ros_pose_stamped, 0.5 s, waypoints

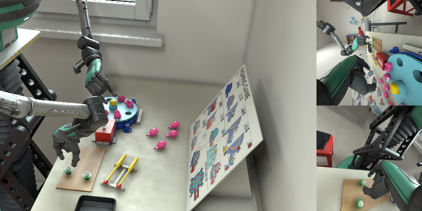R 253 -182 835, 1 1 -100, -89 46 0, 20, tips 15 23 124, 16 71 125, 6 43 74, -10 40 66, -21 39 60. L 303 104 890, 76 -25 -59, 26 96 -7, 29, tips 14 -16 124, 15 -78 126, 6 -44 74, -10 -40 65, -22 -39 58. Base. Camera 597 -1025 1549, -9 86 -51, 99 14 5
right_pose: {position: {x: 0.2526, y: -0.1816, z: 0.8350}, orientation: {x: -0.518, y: 0.855, z: 0.002, w: 0.004}}
right_gripper: {position: 0.0197}
right_thumb: {thumb_x: 0.0149, thumb_y: 0.0225, thumb_z: 0.1240}
right_index: {index_x: 0.0155, index_y: 0.0709, index_z: 0.1249}
right_middle: {middle_x: 0.0062, middle_y: 0.0435, middle_z: 0.0744}
right_ring: {ring_x: -0.0099, ring_y: 0.0403, ring_z: 0.0664}
right_little: {little_x: -0.0210, little_y: 0.0392, little_z: 0.0596}
left_pose: {position: {x: 0.3026, y: 0.1036, z: 0.8901}, orientation: {x: 0.103, y: 0.887, z: -0.092, w: 0.442}}
left_gripper: {position: 0.0295}
left_thumb: {thumb_x: 0.0145, thumb_y: -0.0161, thumb_z: 0.1242}
left_index: {index_x: 0.0151, index_y: -0.0777, index_z: 0.1255}
left_middle: {middle_x: 0.0059, middle_y: -0.0435, middle_z: 0.0737}
left_ring: {ring_x: -0.0102, ring_y: -0.0401, ring_z: 0.0646}
left_little: {little_x: -0.0217, little_y: -0.0390, little_z: 0.0582}
base: {forward: 0.0000, left: 0.0000, turn_left: 0.000}

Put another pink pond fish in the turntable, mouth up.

right_pose: {position: {x: 0.2525, y: -0.1816, z: 0.8351}, orientation: {x: -0.518, y: 0.856, z: 0.002, w: 0.005}}
right_thumb: {thumb_x: 0.0150, thumb_y: 0.0224, thumb_z: 0.1240}
right_middle: {middle_x: 0.0062, middle_y: 0.0435, middle_z: 0.0745}
right_ring: {ring_x: -0.0099, ring_y: 0.0403, ring_z: 0.0665}
right_little: {little_x: -0.0215, little_y: 0.0387, little_z: 0.0589}
left_pose: {position: {x: 0.3329, y: 0.0995, z: 0.9021}, orientation: {x: 0.068, y: 0.913, z: -0.085, w: 0.394}}
left_gripper: {position: 0.0293}
left_thumb: {thumb_x: 0.0146, thumb_y: -0.0161, thumb_z: 0.1242}
left_index: {index_x: 0.0152, index_y: -0.0775, index_z: 0.1250}
left_middle: {middle_x: 0.0057, middle_y: -0.0436, middle_z: 0.0738}
left_ring: {ring_x: -0.0102, ring_y: -0.0402, ring_z: 0.0660}
left_little: {little_x: -0.0207, little_y: -0.0390, little_z: 0.0592}
